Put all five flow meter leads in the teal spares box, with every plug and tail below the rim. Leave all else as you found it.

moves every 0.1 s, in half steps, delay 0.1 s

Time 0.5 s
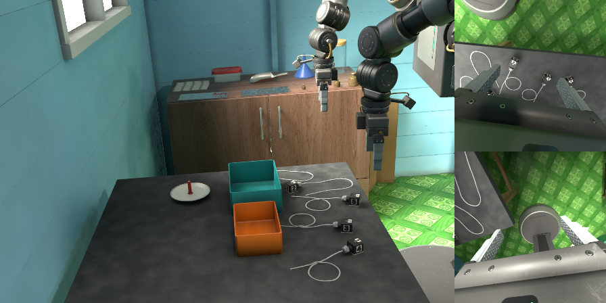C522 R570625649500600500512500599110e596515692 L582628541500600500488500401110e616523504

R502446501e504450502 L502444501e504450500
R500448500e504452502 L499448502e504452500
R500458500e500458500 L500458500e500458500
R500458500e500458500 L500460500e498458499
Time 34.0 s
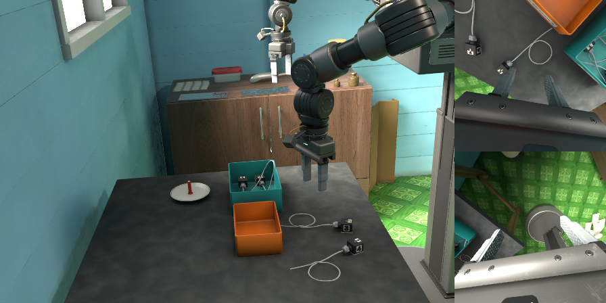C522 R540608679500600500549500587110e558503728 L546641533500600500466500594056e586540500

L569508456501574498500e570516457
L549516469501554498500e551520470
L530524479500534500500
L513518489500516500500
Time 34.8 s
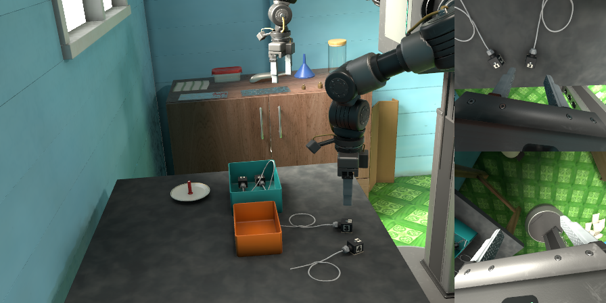C522 R540608679500600500549500587110e557503728 L562645522500600500525500597056e603545489

L496524505500498500500
L498546503
L499564502499498502500
L501574498
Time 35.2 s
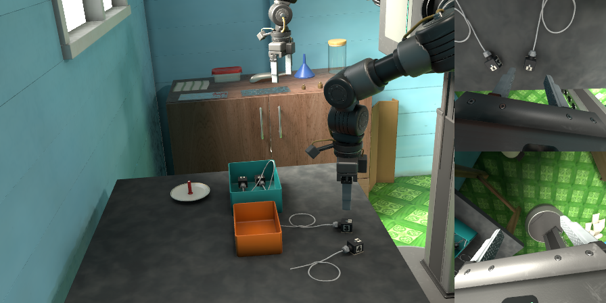C522 R540607679500600500549500587110e557503728 L561650522500600500524500597056e601547491

L500570500
L500554500500500500500
L500534500500500500460e496530505
L500514500500500500460
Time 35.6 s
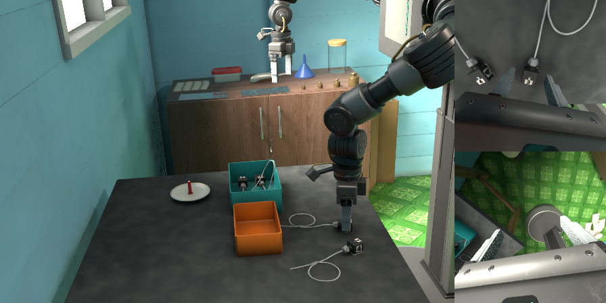C522 R540607679500600500549500587110e557503728 L561664522500600500524500597056e597555493

L503504500500500500460
L500498500502500501460
L500500500500500500461
hold
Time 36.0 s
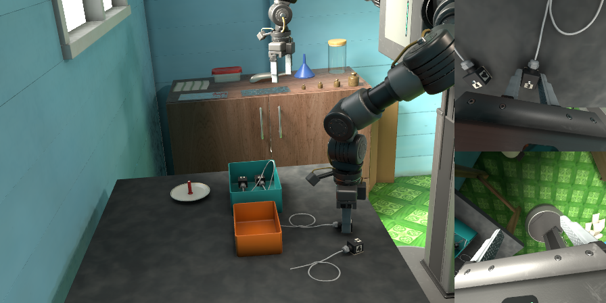C522 R540607679500600500549500587110e558503728 L561666522500600500524500597027e597557493

L499496502
L499482502
L497460500
L496426502
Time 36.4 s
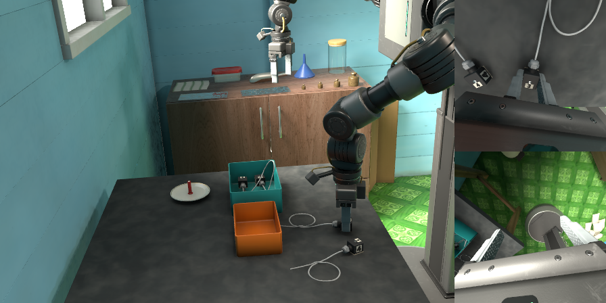C522 R540608679500600500549500587110e558503728 L561665522500600500524500597027e598556493

L492396504
L490378503500500500500
Re500500500 L488368503e516438492
L483366507501504498500e504432501
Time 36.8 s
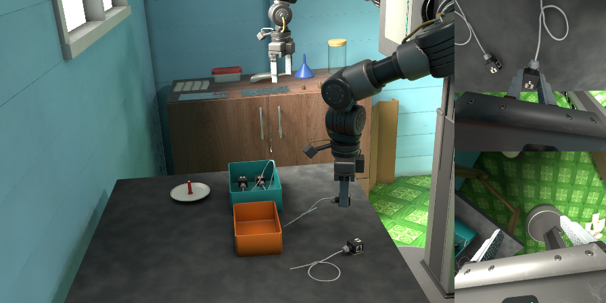C522 R540608679500600500549500587110e558503728 L559645523499600500524500597027e602547490

L473368513500512497500e489416512
L456380523498526499500e466412530
L435392535498540499500e450406545
L414424547498556499500e428424562
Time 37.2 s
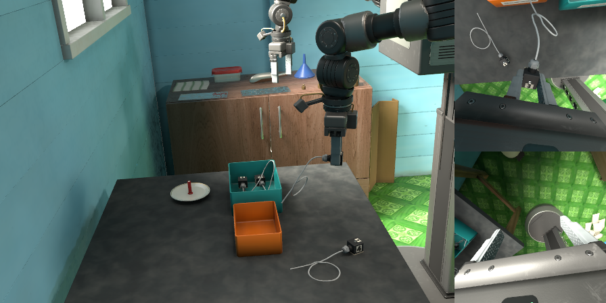C522 R540607679500600500549500587110e558503728 L553618525499600500533500594027e601531492

L399456555500568500500e413448575
L389484561500576500500
L384496562500582500500
L387500561500582500500
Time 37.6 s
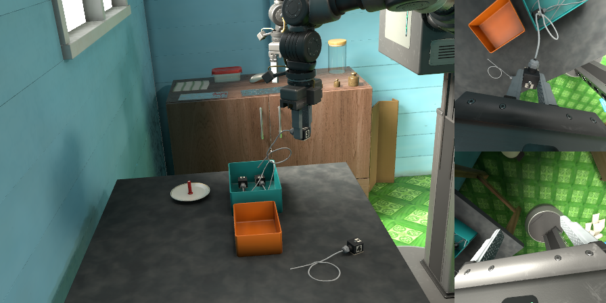C522 R540608679500600500549500587110e558503728 L530607538501600500578500563027e578518513

L392500560500578503500
L408498552500566503500
L429500540499552502500
L451500526500536503500
